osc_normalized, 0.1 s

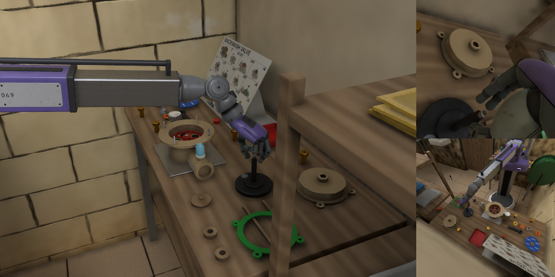R 781 -356 111, 0 1 -100, 53 -85 -1, 26, tips 15 27 122, 24 68 123, 6 68 123, -9 31 78, -18 32 71. Base. Camera 170 -1062 694, 47 73 -49, 83 -56 -4

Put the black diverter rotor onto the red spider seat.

[0.001, -0.001, -0.048, 0.000, 0.000, 0.000, 0.43, 0.000, 0.000, 0.000, 0.000, 0.000, 0.000, 0.000, 0.000, 0.000, 0.000, 0.000, 0.000, 0.000, 0.000, 0.000, 0.000, 0.000, 0.000]
